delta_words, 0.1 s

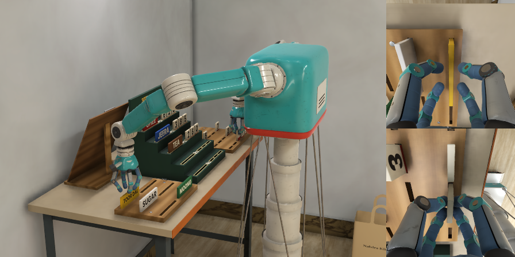R 211 777 2514, 0 100 -1, 40 -1 -92, 9, tips 0 -12 123, 11 0 123, 0 10 123, -13 0 122. L -240 760 1794, 0 100 -1, -92 0 -39, 34, tips 0 24 123, 23 0 123, 0 -24 123, -24 0 123. Base. Camera 1618, 0 29 96, 100 1 0

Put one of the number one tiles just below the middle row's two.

R left 10 up 21 near 14 close 9t500515490i479500486m500478485r522500486 L right 0 close 1t500500500i500500500m500500499r499500500 B500500500
